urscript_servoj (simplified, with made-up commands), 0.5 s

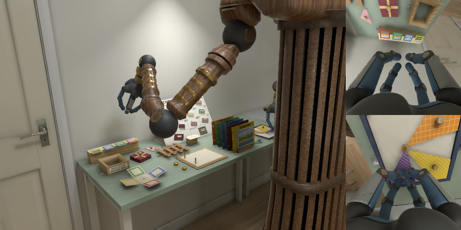R joints 99 50 -111 113 47 -89 70, 464 -441 33, 0 3 -100, 67 -74 -2, 8, tips 0 -14 178, 14 0 178, 0 14 178, -14 0 178. L joints 90 46 -79 127 31 -100 -12, 601 540 300, 46 27 -85, -83 46 -31, 24, tips 0 22 179, 22 0 179, 0 -22 179, -21 0 179. Torso joints 468. Camera -760 1005 646, 85 -46 -27, -49 -87 -5
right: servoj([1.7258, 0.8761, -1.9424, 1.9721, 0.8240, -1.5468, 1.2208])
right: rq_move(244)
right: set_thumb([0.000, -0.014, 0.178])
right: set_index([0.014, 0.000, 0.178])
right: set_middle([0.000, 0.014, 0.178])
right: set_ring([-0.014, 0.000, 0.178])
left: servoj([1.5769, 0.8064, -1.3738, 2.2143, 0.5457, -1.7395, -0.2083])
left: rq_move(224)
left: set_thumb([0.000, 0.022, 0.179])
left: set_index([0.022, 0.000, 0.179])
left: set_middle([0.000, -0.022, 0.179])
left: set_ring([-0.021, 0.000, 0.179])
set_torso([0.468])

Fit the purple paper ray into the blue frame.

right: servoj([1.7296, 0.8756, -1.9520, 1.9694, 0.8112, -1.5416, 1.2212])
right: rq_move(255)
right: set_thumb([0.000, -0.002, 0.171])
right: set_index([-0.005, 0.000, 0.166])
right: set_middle([-0.001, -0.004, 0.167])
right: set_ring([0.005, -0.001, 0.166])
left: rq_move(223)
left: set_ring([-0.022, 0.000, 0.179])
